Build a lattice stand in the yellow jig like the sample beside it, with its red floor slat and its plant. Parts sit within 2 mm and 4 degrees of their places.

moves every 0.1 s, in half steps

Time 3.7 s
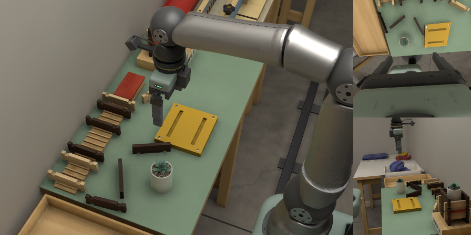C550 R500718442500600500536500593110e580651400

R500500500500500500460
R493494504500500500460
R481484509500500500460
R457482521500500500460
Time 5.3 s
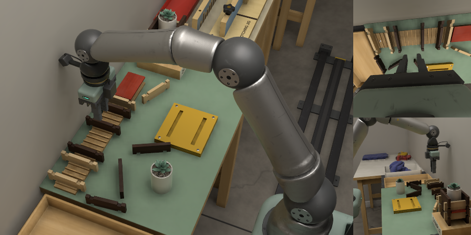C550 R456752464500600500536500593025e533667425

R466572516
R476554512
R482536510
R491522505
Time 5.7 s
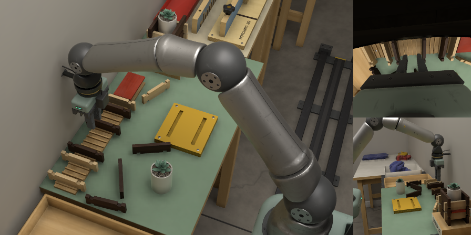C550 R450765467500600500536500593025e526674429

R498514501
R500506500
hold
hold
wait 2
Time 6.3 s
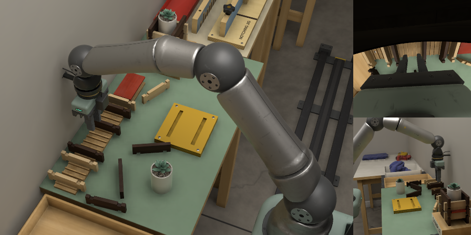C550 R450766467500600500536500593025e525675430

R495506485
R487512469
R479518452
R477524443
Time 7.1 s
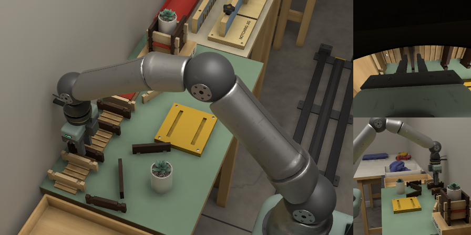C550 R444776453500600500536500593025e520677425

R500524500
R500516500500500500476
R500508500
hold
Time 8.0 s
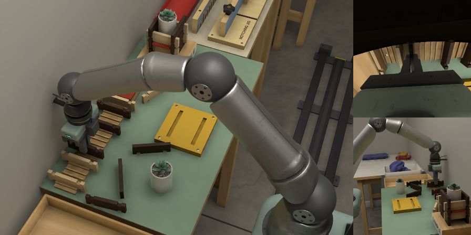C550 R445774453500600500540500592009e520677425

R535438510500538500500
R563458517500548500500
R585484525500550500500
R596496528500550500500
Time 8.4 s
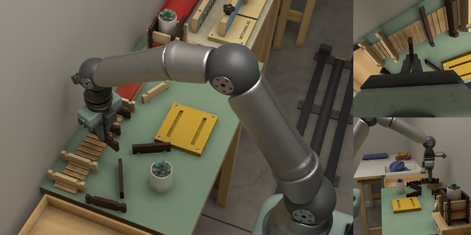C550 R460767458499600500570500572009e531668422

R599498529500552500500
R597500527499552498500
R597500527499552498500
R596500528500552500500
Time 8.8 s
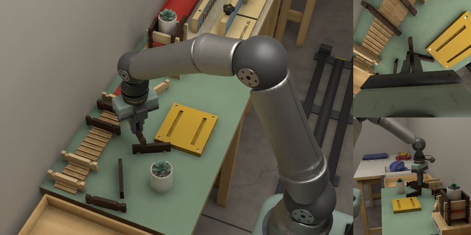C550 R481767464499600500592501539009e543661419

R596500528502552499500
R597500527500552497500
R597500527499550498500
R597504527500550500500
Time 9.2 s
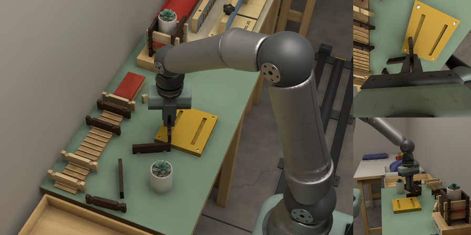C550 R503767470500600500600500500009e553656417

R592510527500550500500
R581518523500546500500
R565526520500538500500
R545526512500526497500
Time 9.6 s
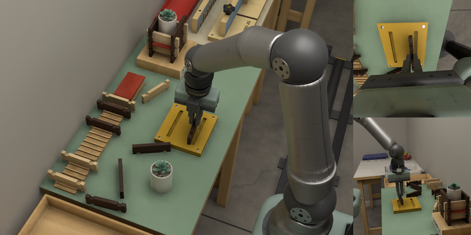C550 R518771475499600500595501470007e559655417

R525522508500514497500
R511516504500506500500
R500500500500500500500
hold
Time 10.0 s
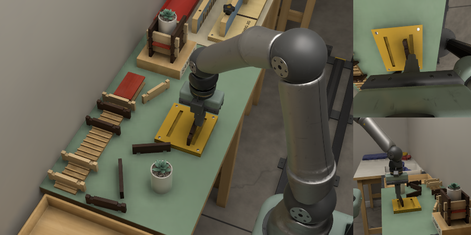C550 R521773475500600500593500464000e559655418

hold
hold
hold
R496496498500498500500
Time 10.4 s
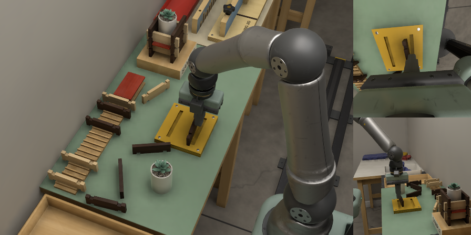C550 R521773475500600500593500464000e559655418

R493492498500496500525
R489490499500494500500
R485494497500492500500
R485498497500492500500
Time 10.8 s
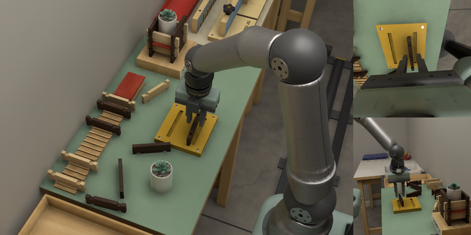C550 R518771475500600500595500469025e559655417

R490500498500494500500
R494500500
hold
hold
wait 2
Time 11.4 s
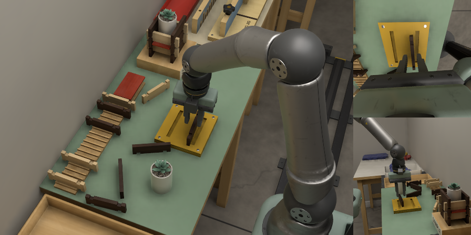C550 R517771475500600500596500471025e558655417

R503516500
R503530500
R500530500
R502522499
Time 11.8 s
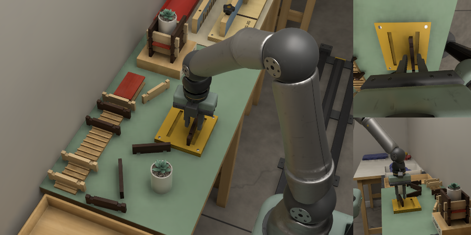C550 R518776475500600500596500471025e555656419

R500512500
hold
hold
R500500500500500500475
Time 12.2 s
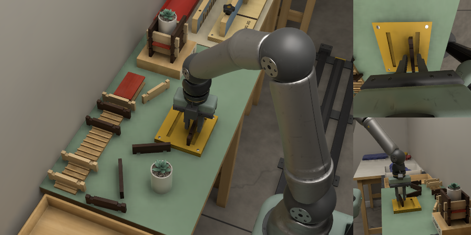C550 R518777475500600500596500471025e554657420

hold
hold
hold
R500498500
R500486500
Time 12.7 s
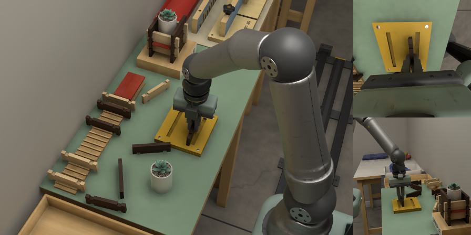C550 R518777475500600500596500471009e554657420

R503472500500502500500
R513470502500506500500
R521476503500510500500
R520496504500510500500
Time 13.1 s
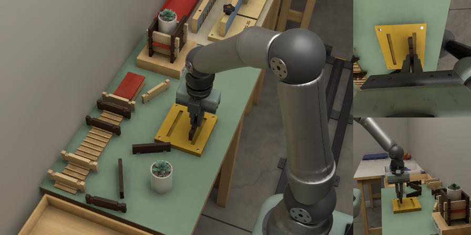C550 R519772475500600500595500468009e559655417

R513514502500506500500
R504518502
R500512500
R500508500
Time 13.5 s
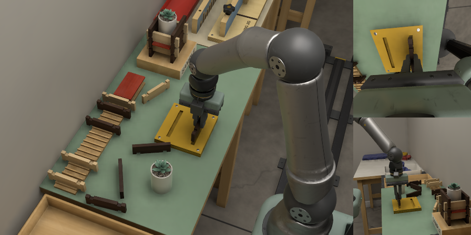C550 R522774476500600500593500464009e558655418

R500506500
R500504500
R500504500
hold
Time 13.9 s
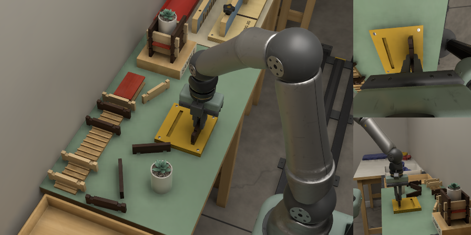C550 R522775476500600500593500464009e557656419

hold
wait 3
R500502500502502499500
R501508502506502498500
R501510502507500499500
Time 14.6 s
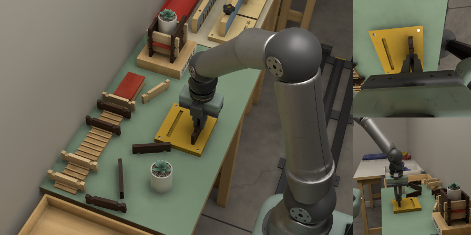C550 R522776476501600502593500463009e557656419

R503506500504500499500
R503502500
R500502500
hold
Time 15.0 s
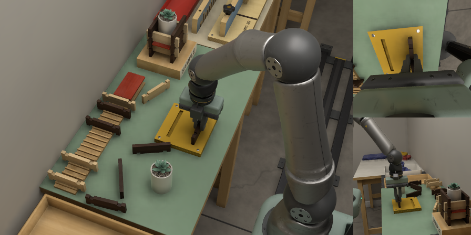C550 R522777476501600504593500463009e556656418

R499502498
R497504497
R497506497496500501500
R500506500494500502500
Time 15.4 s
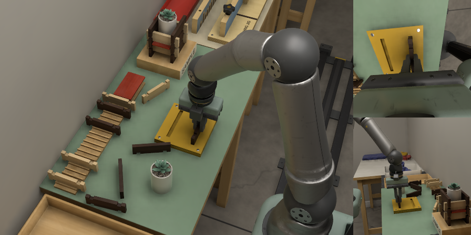C550 R522778475501600503593500463009e556656419

R500508500
R501508502498500501500
hold
hold
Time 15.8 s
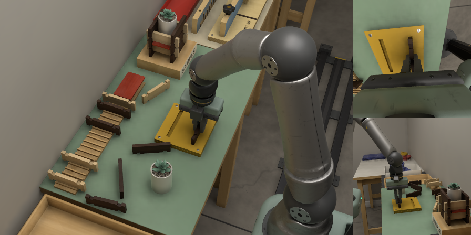C550 R522779476500600500593500463009e555657420

hold
R500502500500500500516
hold
hold
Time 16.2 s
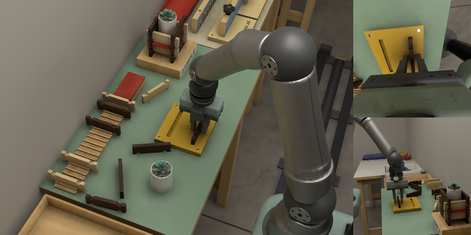C550 R522780476500600500593500463025e555657421

hold
R500494500
R500478500
R496458501500494500500
R485440505500474500500
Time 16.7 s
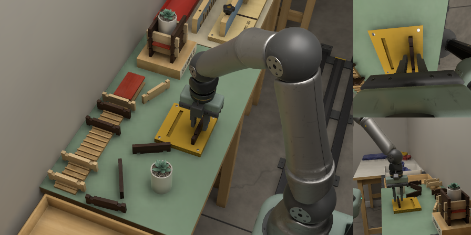C550 R522776476500600500593500464025e558655419

R468438509499456498500
R441460517499446498500
R417486524500440500500
R409500526500440500500
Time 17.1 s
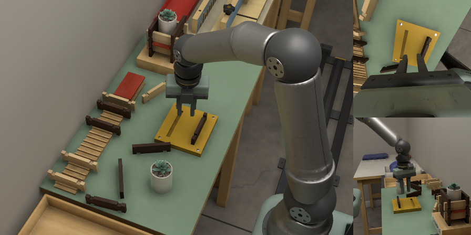C550 R509766479500600500600500504025e555656420

R410500525500440500500
R410500525500440500500
R410500525500440500500
R409502526500440500500
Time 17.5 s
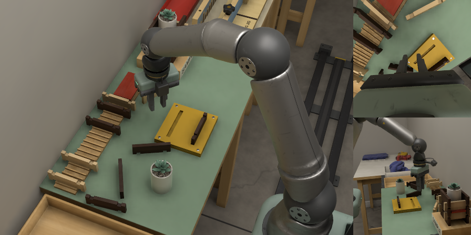C550 R489766485501600500588499548025e543663427

R409502526501440502500
R410502525500440503500
R415502523500442500500
R425508523500450500500
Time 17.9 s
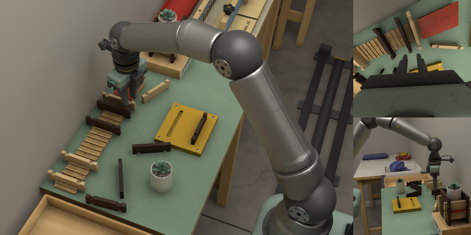C550 R470766490501600500557500582025e532672436

R438512517501460502500
R459514511501472502500
R477516504500484500500
R491514502500494500500
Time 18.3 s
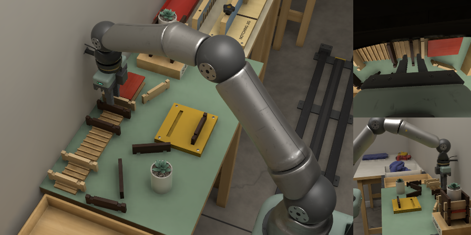C550 R460769493501600500537500593025e526679440

R497508503
hold
hold
hold
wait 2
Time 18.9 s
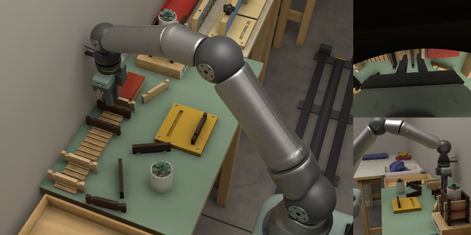C550 R459770493500600500536500593025e526680441

R502512499
R503526497
R502536499
R500538500
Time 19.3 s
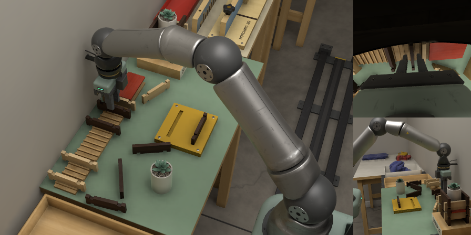C550 R460775493500600500536500593025e525681441

R500530500
R500516500500500500476
R500508500
hold
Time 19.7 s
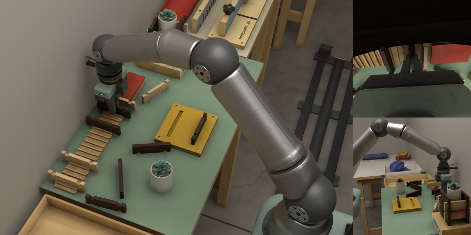C550 R460779493500600500536500593009e524682442

hold
R500500500
R500484500
R502464499500504500500
R506448498500524500500
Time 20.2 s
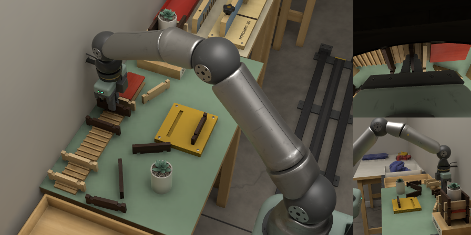C550 R460775493500600500538500593009e525681441

R513444497500544500500
R535460491500554500500
R558480487500558500500
R566492485500558500500
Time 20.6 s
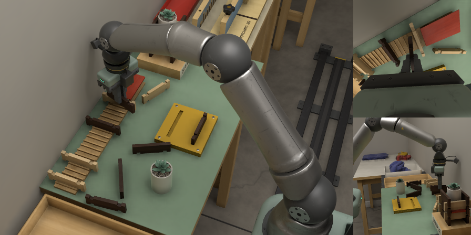C550 R465767491500600500566500575009e530674436

R568498484500558500500
R568500484500560500500
R568500484500560500500
R568502484500558500500
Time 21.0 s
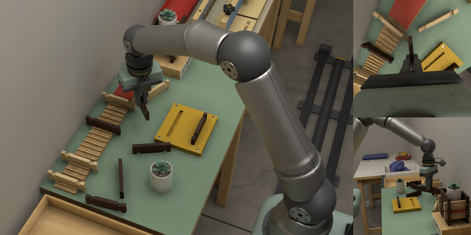C550 R482767487500600500594500533009e538666429

R568504484500558500500
R566508485499558498500
R565514486499558498500
R555520487500552500500
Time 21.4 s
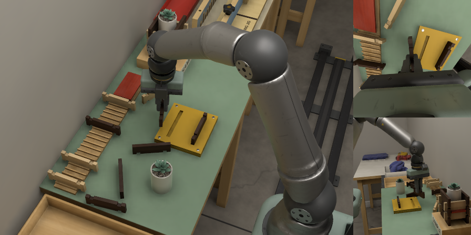C550 R495768484500600500600500494009e544661424

R543522489500544500500
R530520492500530500500
R520518496500518500500
R509514498500508500500
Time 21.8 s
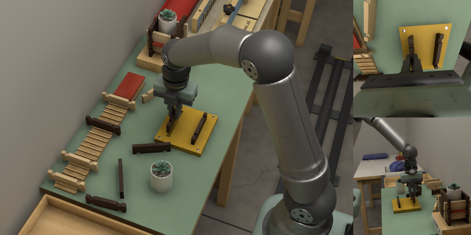C550 R505773482500600500593500464009e546660422

R502512499
R500508500
R500506500
R498504501
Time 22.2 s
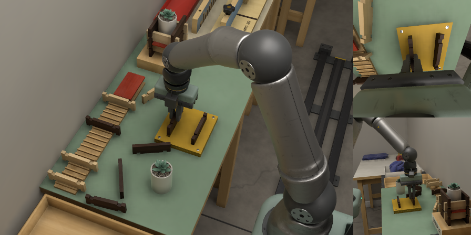C550 R505775482500600500593500464009e545661423

hold
R500500500
hold
R500500500
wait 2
R501502502502500499500
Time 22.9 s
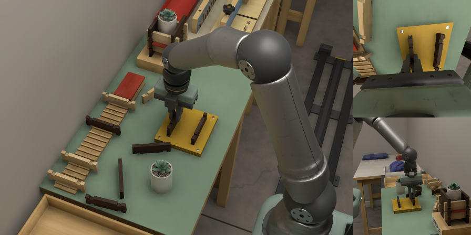C550 R505776482500600500593500464009e545661423

R500506503506500498500
R501508502506500498500
R504506499504500499500
hold
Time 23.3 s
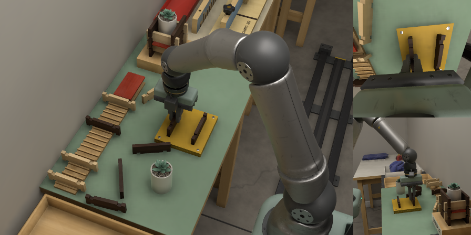C550 R505777483501600504593501464009e544661422

R500502500
R499504498
R499504496
R499502496497500500500
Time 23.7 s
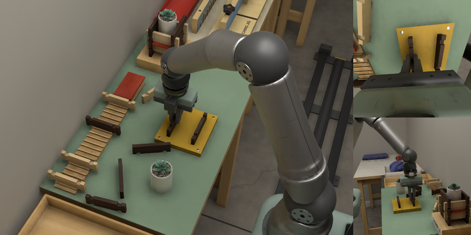C550 R505778482501600504593500464009e544661422

R500504497496500501500
R501508502494500502500
R501510502
R501508502497500500500
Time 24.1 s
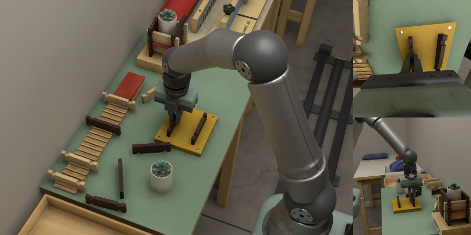C550 R505779482500600501593500463009e543662424

hold
hold
R500500500
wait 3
R500500500500500500516
hold
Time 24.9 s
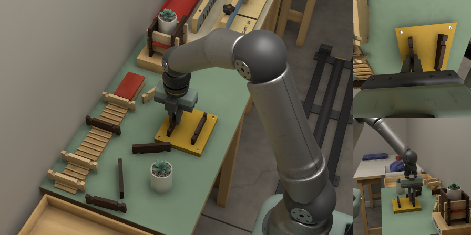C550 R505779482500600500593500464017e543662424

hold
hold
R500494500
R500478500
